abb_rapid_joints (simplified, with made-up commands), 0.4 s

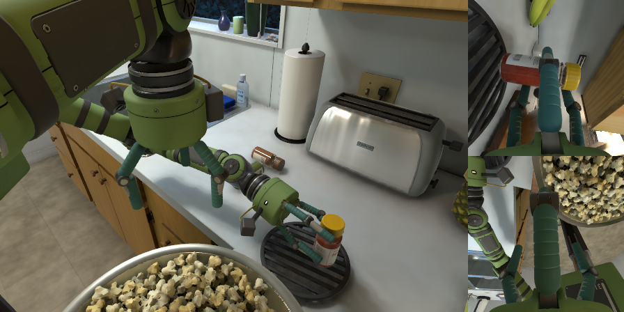R joints 111 19 -89 89 -70 98 -108, 454 -29 256, 0 0 -100, 0 -100 0, 102. L joints 48 22 -53 71 100 -15 70, 691 -3 104, 67 -73 -14, 47 28 84, 59. Torso joints 779. Camera 521 -304 503, 2 82 -57, 100 -2 -1
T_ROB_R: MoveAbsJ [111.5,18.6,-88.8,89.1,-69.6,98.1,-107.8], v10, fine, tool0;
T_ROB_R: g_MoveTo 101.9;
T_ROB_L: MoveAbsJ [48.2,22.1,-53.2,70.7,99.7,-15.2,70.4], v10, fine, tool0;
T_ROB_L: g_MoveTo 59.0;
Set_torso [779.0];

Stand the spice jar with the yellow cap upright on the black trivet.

T_ROB_R: MoveAbsJ [111.5,18.6,-88.8,89.2,-69.6,98.1,-107.8], v10, fine, tool0;
T_ROB_R: g_MoveTo 102.0;
T_ROB_L: MoveAbsJ [44.5,19.2,-48.2,67.5,103.3,-17.7,60.8], v60, fine, tool0;
T_ROB_L: g_MoveTo 47.4;
